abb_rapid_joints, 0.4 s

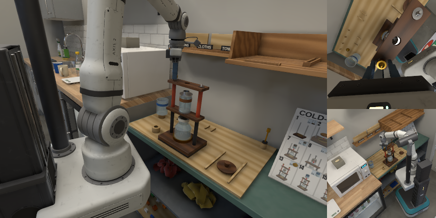R joints -31 4 110 0 67 65, 420 214 345, 0 0 -100, -57 -82 0, 36. Torso joints 491. Base. Camera -2 -472 520, 43 81 -40, 89 -46 4
MoveAbsJ [-30.6,3.5,109.5,0.1,66.8,65.1], vmax, fine, tool0;
g_MoveTo 36.2;
Set_torso [491.2];
Set_base [0.0,0.0,0.0];

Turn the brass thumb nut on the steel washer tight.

MoveAbsJ [-30.8,3.3,109.7,-0.1,66.5,14.1], vmax, fine, tool0;
